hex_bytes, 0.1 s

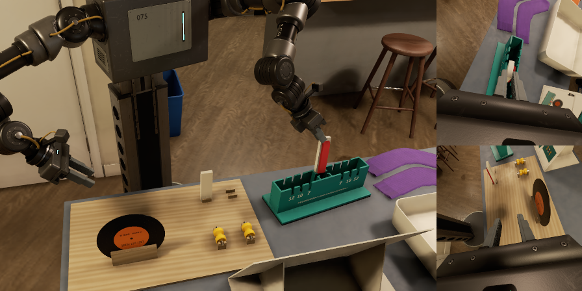R -309 723 802, 68 71 18, 25 0 -97, 34. L 333 735 1018, 58 81 9, 40 -18 -90, 10. Base. Camera 956, 2 61 79, 100 -3 0

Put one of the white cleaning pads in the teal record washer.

800800800800800800B127EE818803820824820FFF800800800
